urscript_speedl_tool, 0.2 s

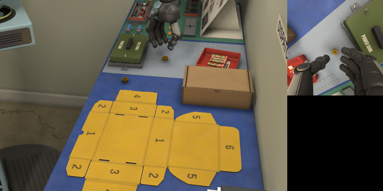R 85 707 1406, 0 100 0, -68 0 73, 32, tips 0 -29 176, 30 27 178, 0 27 178, -30 26 178. Base. Camera 1610, 0 57 82, 100 0 0

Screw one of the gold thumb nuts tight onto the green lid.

speedl(in_tool([-0.002, -0.012, 0.064, -0.02, 0.02, -0.18]), a=5)
rq_move(201)
set_thumb([0.000, 0.000, 0.000])
set_index([0.000, 0.000, 0.000])
set_middle([0.000, 0.000, 0.000])
set_ring([0.000, 0.000, 0.000])
set_base([0.000, 0.000, 0.00])
